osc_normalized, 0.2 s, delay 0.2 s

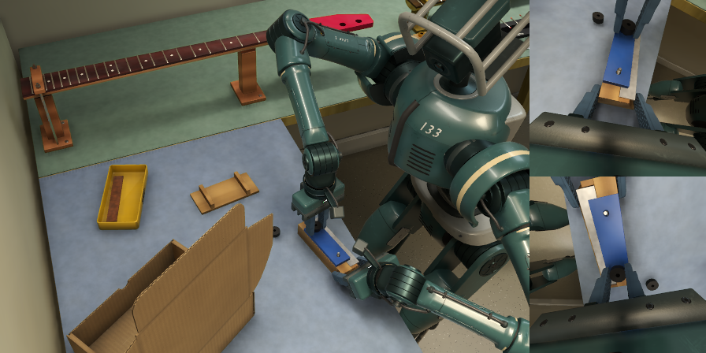R 362 47 58, 0 1 -100, 97 26 0, 24. L 329 160 23, 12 -74 -66, -97 -22 6, 57. Base. Camera 772 829 1116, -24 -66 -72, -94 35 -1

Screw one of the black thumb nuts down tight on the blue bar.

[0.003, 0.001, -0.004, 0.000, 0.004, 0.530, 0.35, 0.000, 0.000, 0.000, 0.000, 0.000, 0.000, 0.03, 0.000, 0.000, 0.000]
